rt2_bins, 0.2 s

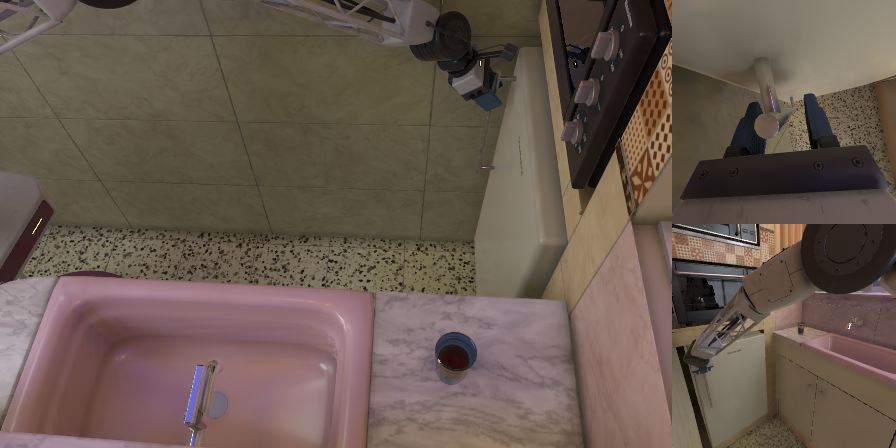R 1100 564 53, 64 5 -77, 8 -100 0, 44. Camera 1078 -391 1011, -19 50 -84, 96 25 -7

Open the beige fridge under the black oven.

0 129 128 127 128 128 128 231
